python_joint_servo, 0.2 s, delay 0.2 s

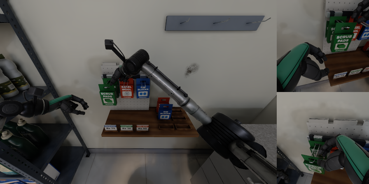R joints 78 8 -50 88 38 -74 78, 609 131 301, 8 64 -76, 100 -8 4, 13, tips 15 33 125, 23 61 126, 7 61 125, -10 41 64, -22 39 58. L joints 14 46 14 117 72 -67 30, 521 270 192, 13 -64 -76, -99 -8 -10, 20, tips 15 -29 125, 23 -65 126, 7 -65 125, -10 -40 66, -21 -39 60. Torso joints 198. Base. Head 0 22. Camera 175 1 516, 84 0 -54, 0 -100 0
right.servo_j([1.362, 0.137, -0.868, 1.539, 0.662, -1.289, 1.358])
right.gripper.move(0.013)
right.move_thumb(0.015, 0.033, 0.125)
right.move_index(0.023, 0.061, 0.126)
right.move_middle(0.007, 0.061, 0.125)
right.move_ring(-0.010, 0.041, 0.064)
right.move_little(-0.022, 0.039, 0.058)
left.servo_j([0.243, 0.796, 0.236, 2.040, 1.257, -1.172, 0.529])
left.gripper.move(0.020)
left.move_thumb(0.015, -0.029, 0.125)
left.move_index(0.023, -0.065, 0.126)
left.move_middle(0.007, -0.065, 0.125)
left.move_ring(-0.010, -0.040, 0.066)
left.move_little(-0.021, -0.039, 0.060)
torso.move(0.198)
base.move(0.000, 0.000, 0.000)
head.move(0.001, 0.386)

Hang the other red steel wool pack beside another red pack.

right.servo_j([1.357, 0.322, -0.770, 1.660, 0.808, -1.339, 1.273])
right.gripper.move(0.014)
right.move_ring(-0.010, 0.041, 0.065)
right.move_little(-0.022, 0.039, 0.059)
left.servo_j([0.245, 0.798, 0.238, 2.043, 1.259, -1.174, 0.532])
left.move_thumb(0.015, -0.030, 0.125)
left.move_middle(0.007, -0.064, 0.125)
torso.move(0.197)
